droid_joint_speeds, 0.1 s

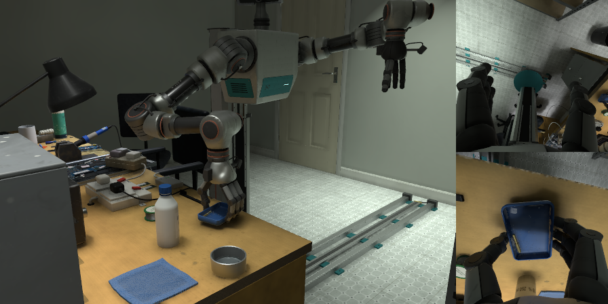R joints -41 46 34 126 55 -96 5, 266 -593 32, 0 0 -100, 100 1 1, 70, tips 0 -47 145, 23 41 147, 0 41 147, -23 41 147. L joints 101 10 -87 71 -81 98 -28, 558 -10 342, 0 0 -100, 0 -100 0, 126, tips 0 76 145, 23 -74 147, 0 -74 147, -23 -74 147. Torso joints 683. Camera 840 -1357 445, -56 79 -25, 82 58 -2

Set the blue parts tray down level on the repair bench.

[0.00, -0.03, -0.07, -0.07, -0.07, 0.10, -0.05, 0.56, 0.000, 0.000, 0.000, 0.000, 0.000, 0.000, 0.000, 0.000, 0.000, 0.000, 0.000, 0.000, 0.00, 0.00, 0.00, 0.01, 0.00, 0.00, 0.01, 0.00, 0.000, 0.000, 0.000, 0.000, 0.000, 0.000, 0.000, 0.000, 0.000, 0.000, 0.000, 0.000, 0.000]
